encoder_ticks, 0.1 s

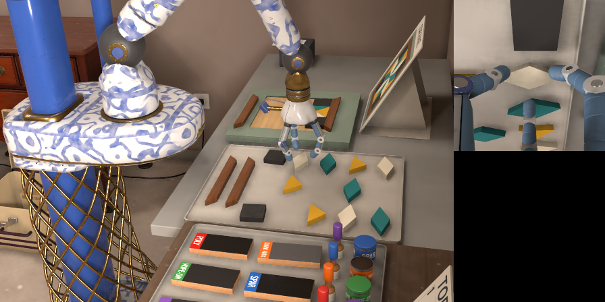R joints -12 42 0 113 -1 24 -41, 473 89 843, 1 0 -100, 59 81 1, 55, tips 0 -36 147, 31 18 147, -31 18 147. Torso joints 585. Base. Camera 718 -1303 1594, -27 84 -46, 96 27 -7
1915,2523,2054,3339,2037,2324,1581,55,0,-36,147,31,18,147,-31,18,147,585,0,0,2048

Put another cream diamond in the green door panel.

1914,2527,2053,3337,2037,2321,1582,55,0,-36,147,31,18,147,-31,18,147,585,0,0,2048
